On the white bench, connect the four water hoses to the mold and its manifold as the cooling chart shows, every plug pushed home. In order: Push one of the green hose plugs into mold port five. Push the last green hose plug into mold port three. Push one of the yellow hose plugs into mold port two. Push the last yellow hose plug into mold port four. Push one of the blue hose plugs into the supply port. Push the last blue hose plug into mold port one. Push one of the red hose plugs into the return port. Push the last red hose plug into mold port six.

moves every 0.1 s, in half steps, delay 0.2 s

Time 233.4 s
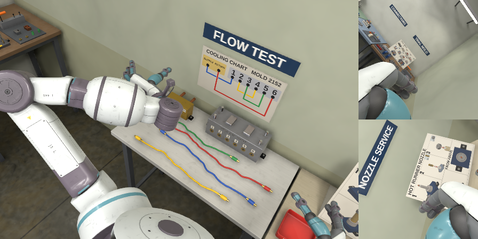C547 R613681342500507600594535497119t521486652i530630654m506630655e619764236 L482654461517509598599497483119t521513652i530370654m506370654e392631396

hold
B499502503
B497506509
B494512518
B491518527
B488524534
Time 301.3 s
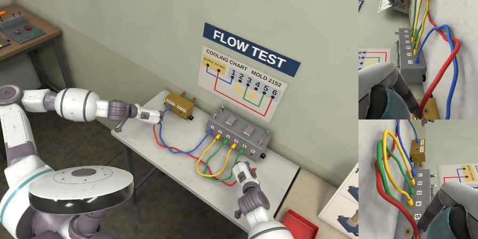C547 R593745409561558554443483581001t521543653i525573656m509556578e591706246 L492746486535558574408508537002t520459654i524429656m509444579e336706459

R502528554510472494500e514456555 L561530518512526496500
R508540544506482494500t501515495i502484494e512476554 L543540520506516496500
R513546531502492498500t501512496i501486495 L529544521502508498500
R515532523t501511497i501488496 L521530521
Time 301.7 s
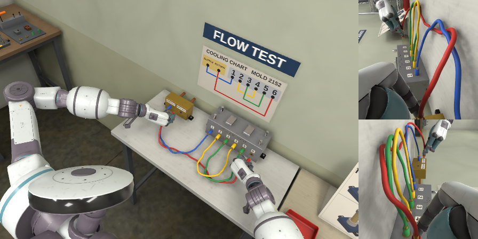C547 R593750424548549573424482562001t521543653i525573656m509556578e594699259 L508751489554549568419507559002t520459654i524429656m509444579e347706465

R515506519i502489497 L517506517t503478493i504520493
R506504508t501511497i502490497 L504504508t502483495i502515495m500500499
L500500502t502487496i502511496
R500500498500500498500t501510497
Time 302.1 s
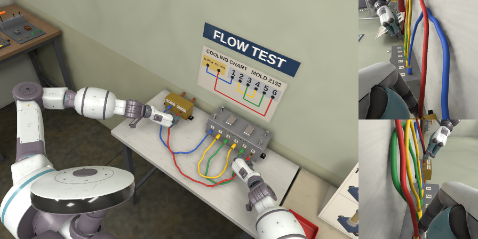C547 R596756429547548574422482560002t521542653i524573656m509556578e596700264 L512757493556549567421507560002t520459654i525429656m509444579e351708466

R500500500
R502500502 L502502502500504500500
R506500506 L502504504500512500500
R510500510 L500502508500514500500
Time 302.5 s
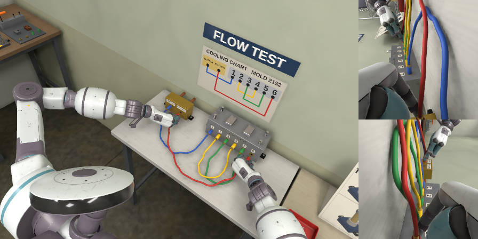C547 R596756429547548574422483560002t521542653i524573656m509556578e596700264 L512757493556549567421507560003t520459654i524428656m509444578e351708466

R510500510 L502500512t502486496i502513496m500500501
R510500510 L506500512t502487497i502512497
R508500512 L510502510
R506500510 L508500510
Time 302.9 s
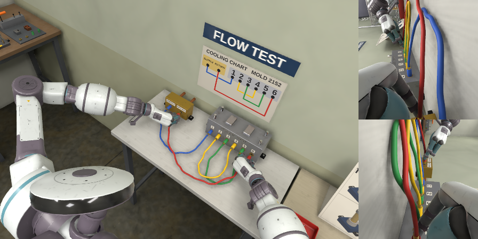C547 R598756431547548574422483560002t521542653i524573656m509556578e596699267 L513757495561548563425507566003t520459654i525428656m509444578e354698466

hold
R502500502t501512497i501489497 Lt501485495i502515495
Rt501511497i501490497 L502500502t501483495i502517494
Rt501512497i502489497 Lt501481494i502519493
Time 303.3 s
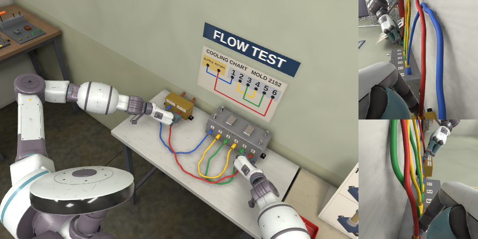C547 R599756432547548574422483560002t521542653i525573656m509556578e596698268 L514757496560548563425507566003t521459654i525427656m509444579e355697467

Rt501513496i502486495 Lt501483495i502516495
R504500504t501520493i503479492m500499501 L502502504t502476492i504523491m500501501
R506502508t503530488i505469487m500499502 L506502508t504465486i506534485
R510502512t504538483i507463482m500500501 L510502512t505459481i507541479
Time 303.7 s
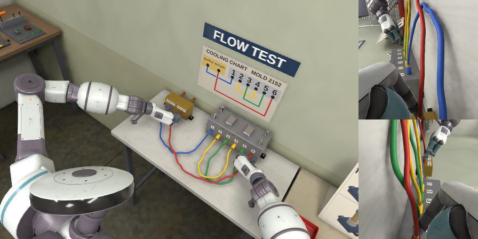C547 R599756432547548574422483560002t521542653i525573656m509556578e596698268 L514757496560549563425507566002t520459654i524428656m509444579e355697467

R515504515t505539482i508462481 L513504516t505459481
R515504517 L515504517m500499499
R515504519t504537483m500500499 L515504519i507540479
R519504521 L517506521
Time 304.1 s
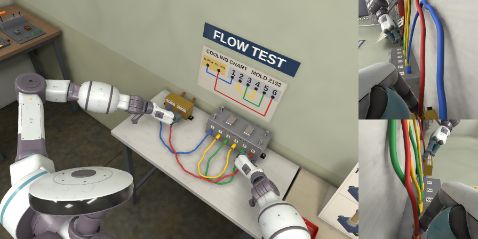C547 R600756433547548574422483560000t522544653i524572655m509556579e597697271 L515757498560549563425507566000t521457653i525429656m509445580e357695467

R519506523t504537483i508461480 L519506523
R519506523 L519508521
hold
R513506516 L513506516
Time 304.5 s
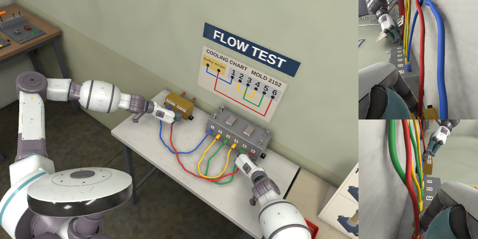C547 R600756434547548574422483560000t522543653i524572655m509556579e597696272 L516757499560549563425507566001t521458653i525429656m509444579e359694467

R508506510 L508506510
R504504504 L504504504
R500502498 L500502500
R498502496 L498502496
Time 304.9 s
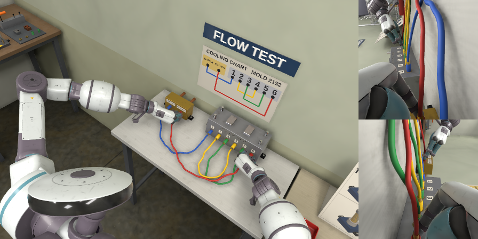C547 R600756434547548574422483560000t522543653i524572655m509556579e597697271 L516757499560549563425507566001t521458653i524429656m509444579e358695467

Rt504536484i507463482
Rt504530488i506469486m500501499 Lt506464485i507535483m500500499
Rt503526491i505473489 Lt505470489i505529487
Rt504529489i506470487m500500499
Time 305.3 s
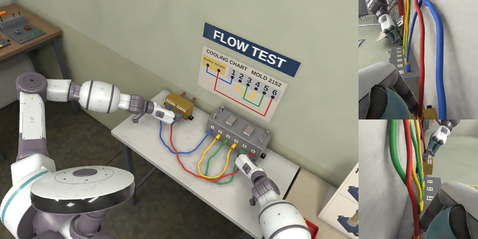C547 R600756434547548574422483560000t521543653i524572655m509556579e597698270 L516757498560549563425507566001t520458653i524429656m509444579e357695467

Rt502517495i503482494 Lt503483495i503517494
R500500498t500502499i500498499m500499501 L500502498t499498499i499502499m500500501
Rt500500499i500501500m500500501 Lt499500500i498499500
R500500500t500499500 L500500500t499500500
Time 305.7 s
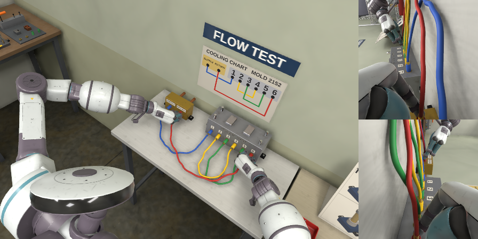C547 R600756434547548574422483560002t521542653i524572655m509556578e597698270 L516757498560548563425507566002t520459654i526429656m509444578e357696467

R498490496 L500490496t500500499i499500500
R492474490t500499500i500500499 L494476490i499500499
R485454477500504502500t501496499i500504499 L485460483500498500500t501503499i499496499e474488489
R478440461498512504500t500493500i499508500m500498504 L473446473498492502500t501506500i499492499m500502504
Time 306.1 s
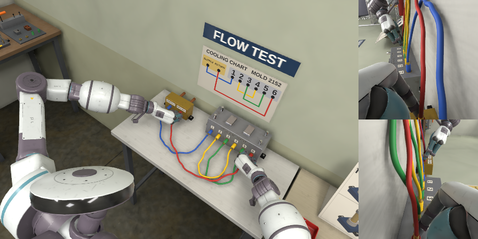C547 R600755433547548574422483560005t521541653i524574656m509556579e596696269 L516756498560549563425507566005t519461654i524427656m509444579e356693467

R476438451494520506500t500491500i498511500m500499504 L465444465494482504500t502508501i499490500m500501504
R476446445492528508500t500490501i499511500m500500507e490538438 L461450468492474504500t501509500i499489500m500500507
R480456443490534510500t500489500i498511499m500500505e492554448 L459462474490468504500t501510500i499489500m500500504
R486460441490538510500t500491500i499509500m500497506e492540456 L461464476490466504500t500511500i498489500m500503506
